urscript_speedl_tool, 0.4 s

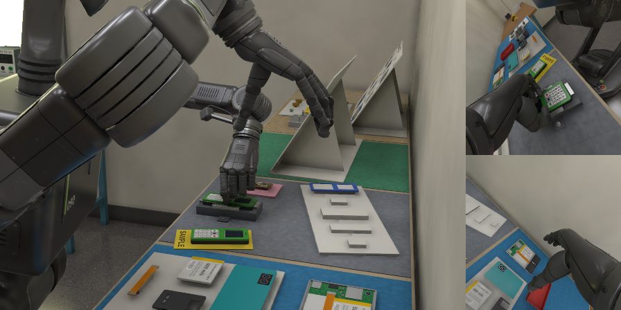R 72 207 796, 0 100 0, 100 0 -6, 96, tips 15 -12 123, 21 106 124, 4 106 125, -13 107 122, -28 104 102. L 6 473 1152, 0 100 -2, 27 1 96, 12, tips 18 -28 106, 18 -66 107, 6 -43 74, -10 -40 66, -22 -39 59. Base. Camera 500, 0 30 95, 100 -2 0

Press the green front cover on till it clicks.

speedl(in_tool([-0.002, -0.003, -0.001, 0.00, 0.00, 0.00]), a=5) # right
rq_move(0) # right
set_thumb([0.000, 0.000, 0.000]) # right
set_index([0.000, 0.000, 0.000]) # right
set_middle([0.000, 0.000, 0.000]) # right
set_ring([0.000, 0.000, 0.000]) # right
set_little([0.000, 0.000, 0.000]) # right
speedl(in_tool([0.002, 0.003, 0.027, 0.00, 0.00, 0.00]), a=5) # left
rq_move(220) # left
set_thumb([-0.001, 0.002, 0.006]) # left
set_index([-0.002, -0.002, 0.004]) # left
set_middle([0.000, 0.000, 0.000]) # left
set_ring([0.000, 0.000, 0.000]) # left
set_little([0.000, 0.000, 0.000]) # left
set_base([0.000, 0.000, 0.000])
